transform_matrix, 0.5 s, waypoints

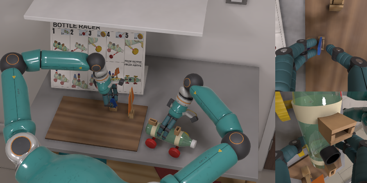R 481 -109 65, -42 28 -86, -90 2 44, 53, tips 0 -37 145, 12 33 146, -12 33 147. L 542 158 64, 13 -15 -98, -96 -26 -8, 17, tips 0 18 145, 12 -16 147, -12 -16 147. Camera -494 -503 1362, 62 32 -71, 43 -90 -3
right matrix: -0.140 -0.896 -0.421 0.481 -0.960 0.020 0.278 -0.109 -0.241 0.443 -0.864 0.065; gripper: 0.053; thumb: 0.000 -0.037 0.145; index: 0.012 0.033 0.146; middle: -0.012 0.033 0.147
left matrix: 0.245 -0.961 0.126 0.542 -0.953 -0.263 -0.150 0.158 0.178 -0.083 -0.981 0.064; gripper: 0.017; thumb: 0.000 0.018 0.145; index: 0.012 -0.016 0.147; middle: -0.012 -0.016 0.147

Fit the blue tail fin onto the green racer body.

right gripper: 0.038; thumb: 0.000 -0.014 0.140; index: 0.012 0.016 0.142; middle: -0.012 0.015 0.142
left matrix: 0.247 -0.961 0.125 0.542 -0.953 -0.264 -0.150 0.158 0.177 -0.082 -0.981 0.063; gripper: 0.001; thumb: 0.000 0.011 0.145; index: 0.012 -0.007 0.147; middle: -0.012 -0.006 0.147
